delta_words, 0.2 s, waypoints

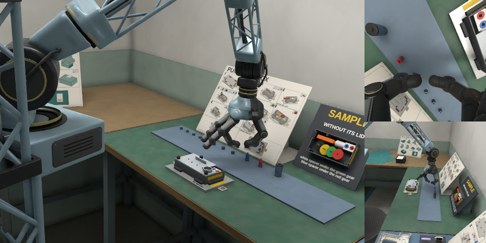R 228 506 1282, 0 100 1, -100 0 -8, 12, tips 0 -19 158, 30 125 157, 0 17 160, -30 124 157. Camera 579, 2 32 95, 100 -5 0

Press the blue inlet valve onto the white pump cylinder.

R right 22 down 10 away 27 ccw 3 open 1t500500500i500500500m500500500r500501500
